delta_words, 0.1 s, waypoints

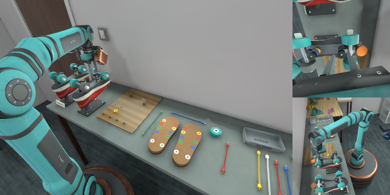R -351 383 842, 0 100 0, 37 0 93, 34. Camera 1413, -3 59 81, 100 5 0

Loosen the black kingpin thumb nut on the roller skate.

R down 11 tipaway 0
